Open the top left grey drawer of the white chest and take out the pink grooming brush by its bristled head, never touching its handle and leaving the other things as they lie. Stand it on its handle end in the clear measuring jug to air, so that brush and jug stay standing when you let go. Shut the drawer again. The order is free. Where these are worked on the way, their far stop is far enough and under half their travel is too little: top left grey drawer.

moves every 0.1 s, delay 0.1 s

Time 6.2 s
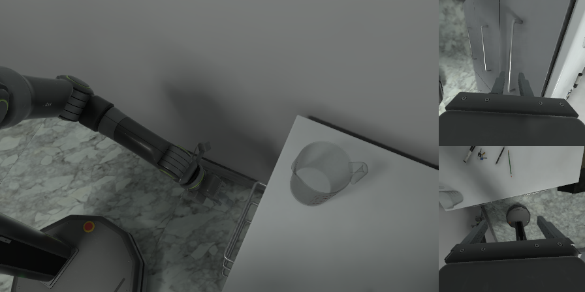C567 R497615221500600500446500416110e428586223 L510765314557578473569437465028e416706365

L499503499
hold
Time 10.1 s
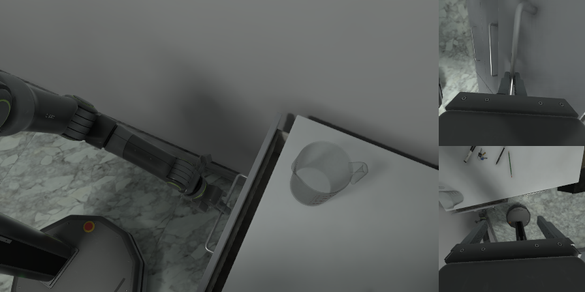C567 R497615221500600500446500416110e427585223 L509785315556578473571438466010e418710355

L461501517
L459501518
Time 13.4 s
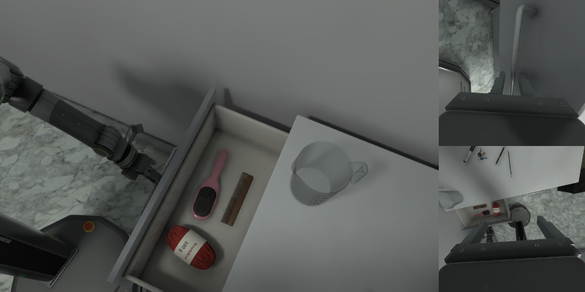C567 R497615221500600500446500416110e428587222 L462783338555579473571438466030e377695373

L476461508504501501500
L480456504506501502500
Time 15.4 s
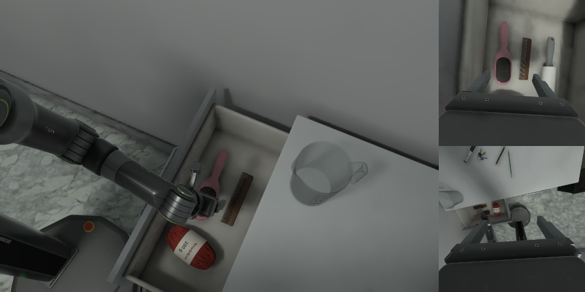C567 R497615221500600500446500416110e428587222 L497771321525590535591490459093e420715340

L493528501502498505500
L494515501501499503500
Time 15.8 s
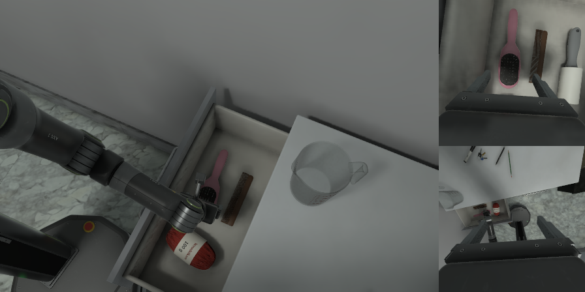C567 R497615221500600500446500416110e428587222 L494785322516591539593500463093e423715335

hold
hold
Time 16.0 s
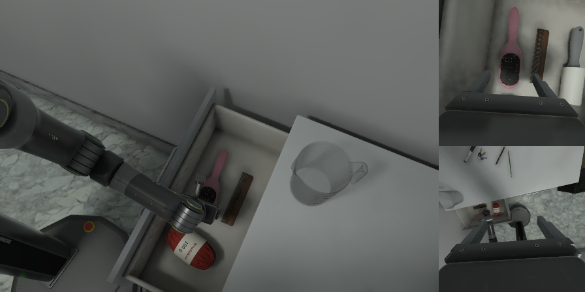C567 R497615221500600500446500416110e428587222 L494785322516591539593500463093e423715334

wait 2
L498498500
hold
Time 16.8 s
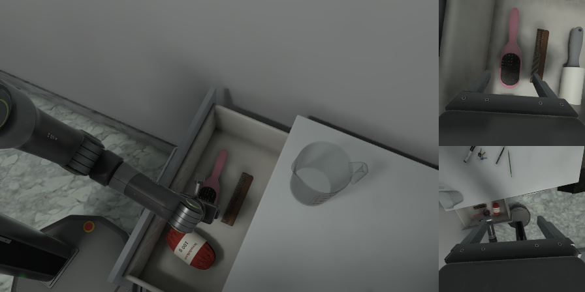C567 R497615221500600500446500416110e428587222 L494785322516591539593500463093e423715335

L498510501
L499517503
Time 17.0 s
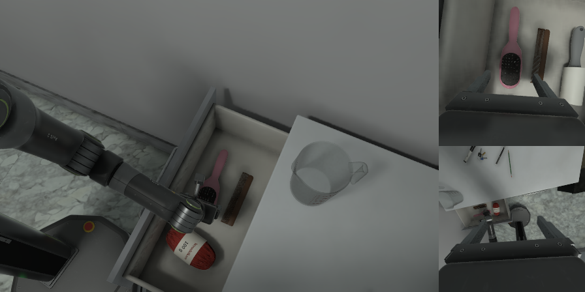C567 R497615221500600500446500416110e428587222 L494786322516591539593499463093e423715334

L499522504
L499523504
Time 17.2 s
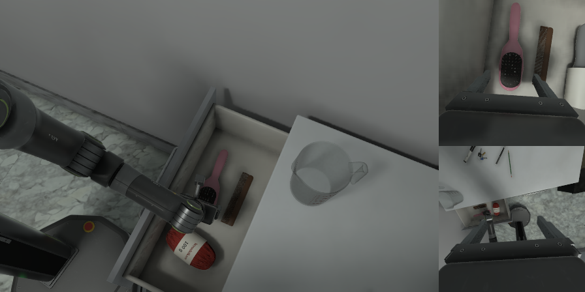C567 R497615221500600500446500416110e428587222 L494791323516591539593500463093e424715334

L499520503
L499516503
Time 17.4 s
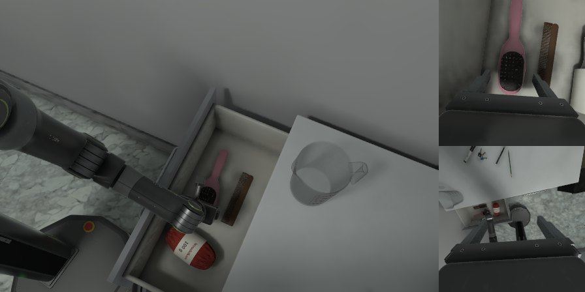C567 R497615221500600500446500416110e428587222 L494796324516591539593500463093e425715332

L500512503
L500507502
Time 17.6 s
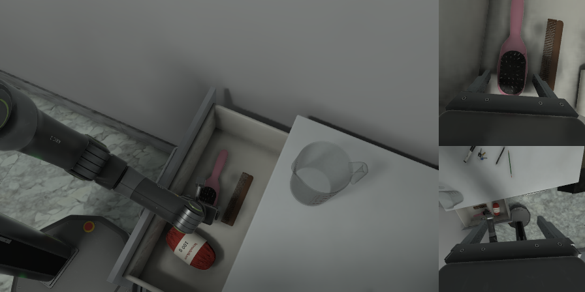C567 R497615221500600500446500416110e428587222 L494800324516591539593500463093e426715331

L499504501
hold
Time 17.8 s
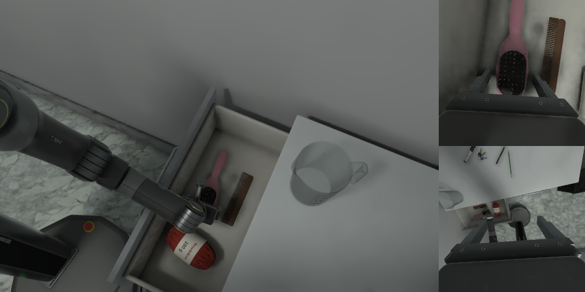C567 R497615221500600500446500416110e428587222 L494801325516591539593500463093e427715331

hold
L499499500500500500460
L499499500500500500460
L499499500500500500460
hold
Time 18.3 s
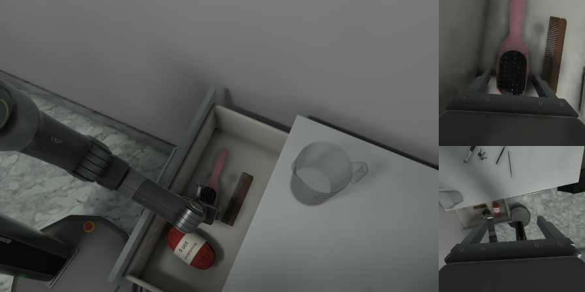C567 R497615221500600500446500416110e428587222 L494802325516591539593500463093e428715330

hold
L499498500500500500460
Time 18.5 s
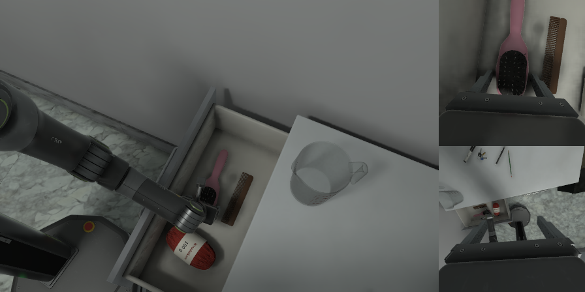C567 R497615221500600500446500416110e428587222 L494802325516591539593500463077e428715330

L499498500500500500490
L499499500501500500490
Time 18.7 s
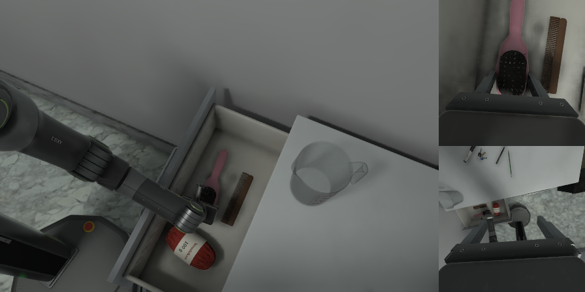C567 R497615221500600500446500416110e428587222 L494802325516591539593500463069e428715331

L499499500501500500490
hold
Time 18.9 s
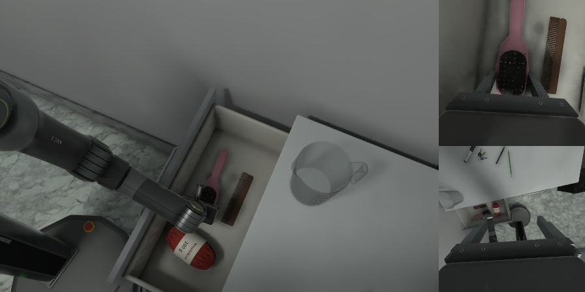C567 R497615221500600500446500416110e428587222 L494802325515591539593500463069e428715330

hold
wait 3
L499494499
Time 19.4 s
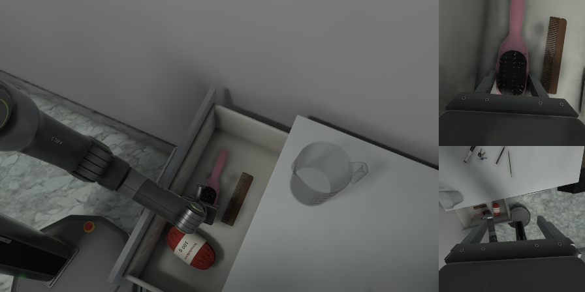C567 R497615221500600500446500416110e428587222 L494802325515591539593500463069e428715330

L498487499
L498478500
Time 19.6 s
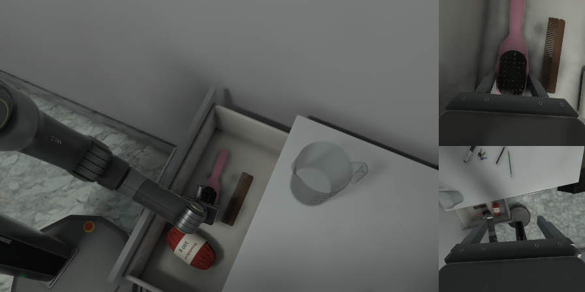C567 R497615221500600500446500416110e428587222 L494800324516591539593500463069e428715330

L500469501499500499500
L504459502498498497500
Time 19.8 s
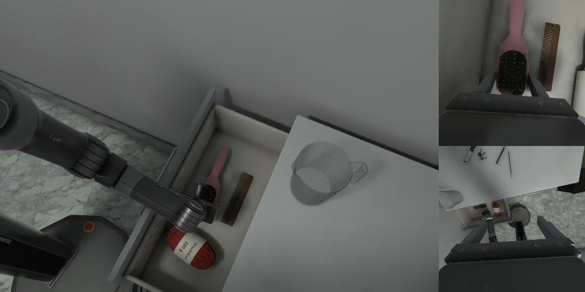C567 R497615221500600500446500416110e428587222 L494795325516591539593500463069e426715332

L508453503496494495500
L513450504494492492500
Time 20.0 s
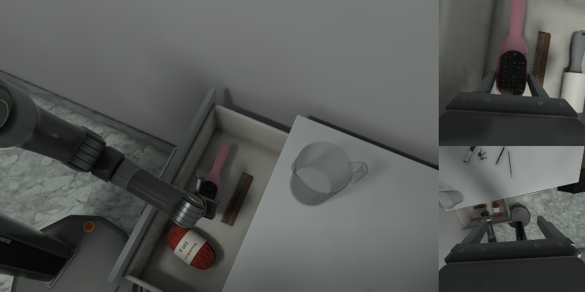C567 R497615221500600500446500416110e428587222 L496785325518591537594496465069e424715337

L516449505492491490500
L516449505490490490500
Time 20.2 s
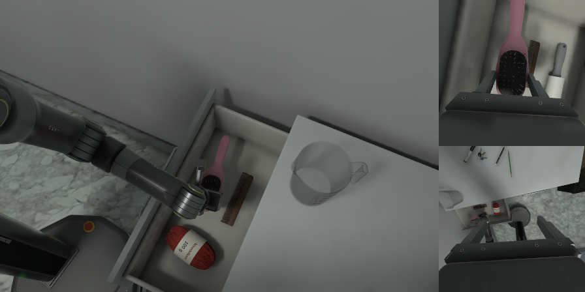C567 R497615221500600500446500416110e428587222 L499774326521592533595488472069e424714342

L517448505489490489500
L517448505490490490500
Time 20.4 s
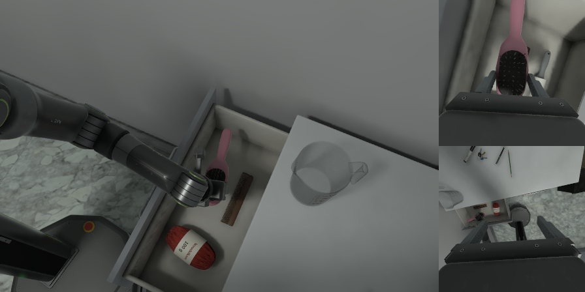C567 R497615221500600500446500416110e428587222 L503763327526593527596479481069e426711349

L517448504490490490500
L518448503490490491500
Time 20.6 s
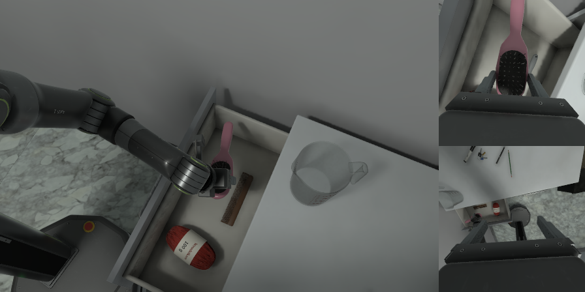C567 R497615221500600500446500416110e428587222 L507751328531592522595470490069e429707357

L517448502490490492500
L518448500490490493500
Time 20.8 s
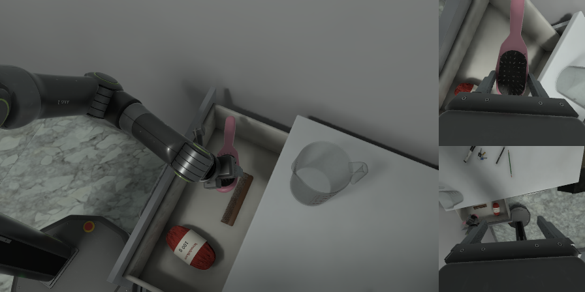C567 R497615221500600500446500416110e428587222 L511740329536592517593464500069e435702364

L519449499490490493500
L522449497490491494500
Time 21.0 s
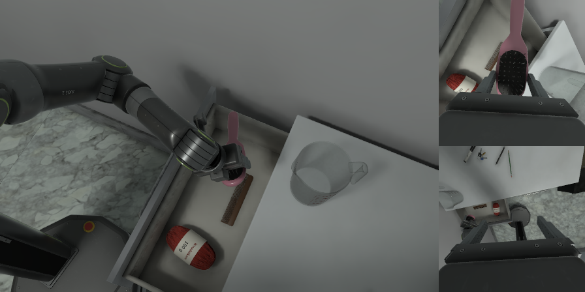C567 R497615221500600500446500416110e428587222 L516729329539591513591459511069e441694371

L523450495490491495500
L525451492489491496500
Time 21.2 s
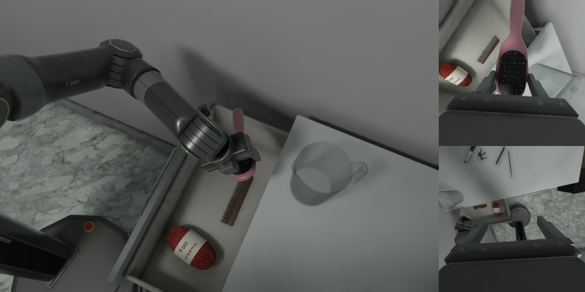C567 R497615221500600500446500416110e428587222 L521718328542590509588457520069e448686376

L527453491489491497500
L528454491489491497500
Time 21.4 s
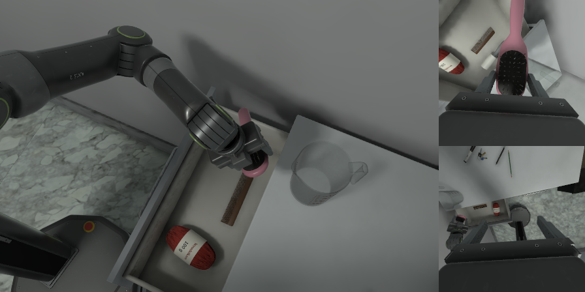C567 R497615221500600500446500416110e428587222 L527707326544590504585457530069e455678378

L529454491488491497500
L529454492487491497500
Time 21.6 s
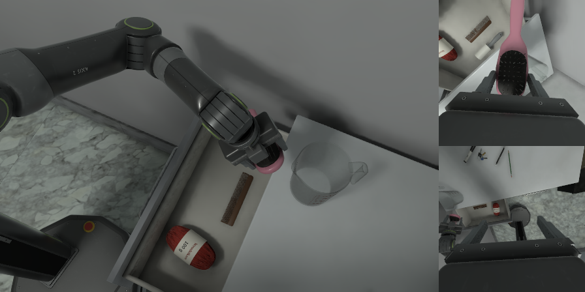C567 R497615221500600500446500416110e428587222 L534697324545589499582459540069e462671378

L530454493487491497500
L531454494488491498500
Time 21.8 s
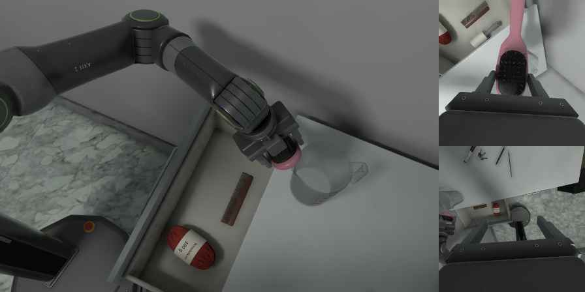C567 R497615221500600500446500416110e428587222 L541687322547588493578462550069e467664377

L531456494487491498500
L532457493486490499500
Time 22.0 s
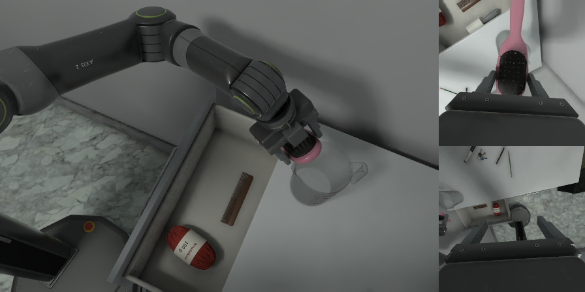C567 R497614221500600500446500416110e428587222 L548677320548587488574467559069e472659374

L533460493486490500500
L534467491485490500500
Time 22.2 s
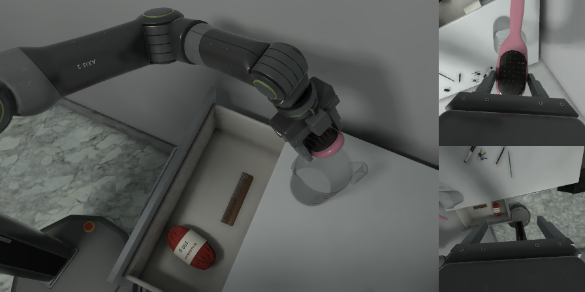C567 R497615221500600500446500416110e428587222 L554670319549586484570472566069e477656371

L534475490485490500500
L533485490485491500500
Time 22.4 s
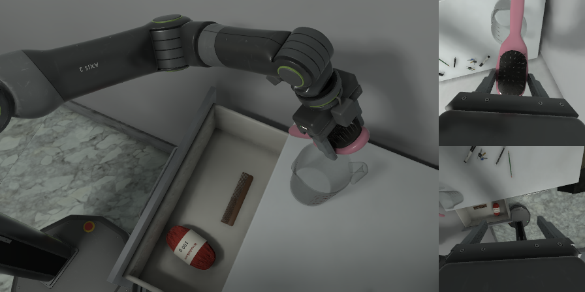C567 R497615221500600500446500416110e428587222 L564662317550583476564484575069e481653365

L530494490486492500500
L522500492490493500500
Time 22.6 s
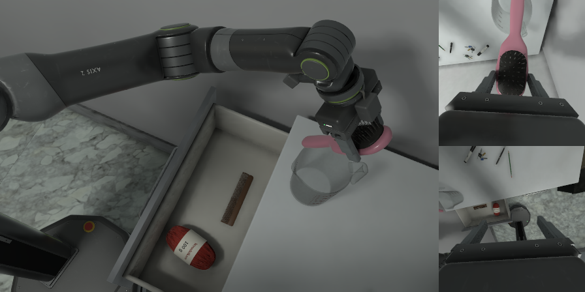C567 R498615221500600500446500416110e428587222 L572659314551581470559493581069e485652359

L513502495494495500500
L504502498
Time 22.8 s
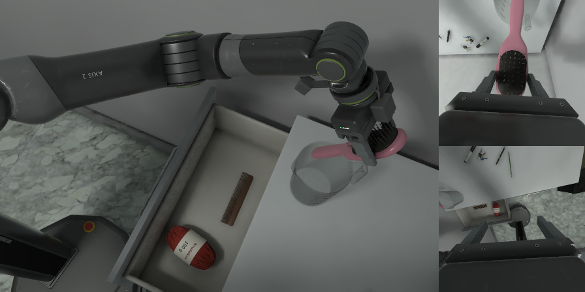C567 R498615221500600500446500416110e428587222 L577660313552579467555499584069e487652355

hold
hold
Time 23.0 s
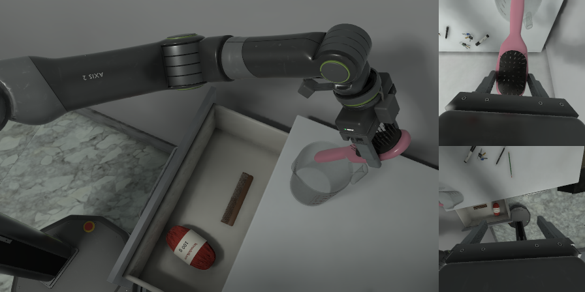C567 R498614221500600500446500416110e428587222 L578660312552578466554500584069e488652353

L498499500
hold
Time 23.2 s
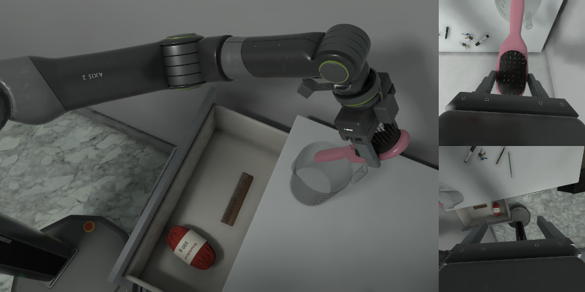C567 R497614221500600500446500416110e428587222 L577660312552578466554500584069e488652353

L498500499
L497505500
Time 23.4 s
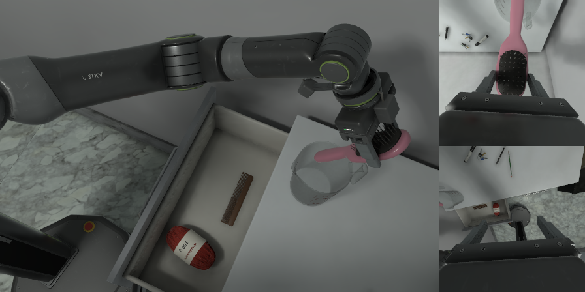C567 R497614221500600500446500416110e428587222 L578660312552578466554500584069e488652353

L496513501
L496526501
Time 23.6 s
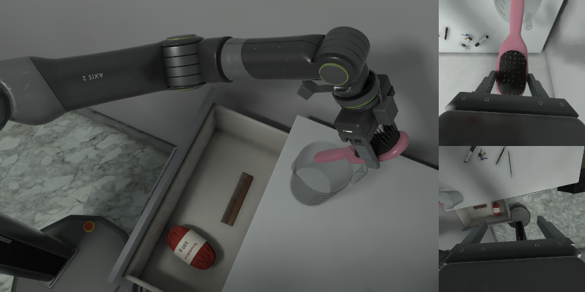C567 R498615221500600500446500416110e428587222 L578662312552578466554500584069e488653353

L495537502
L495543502
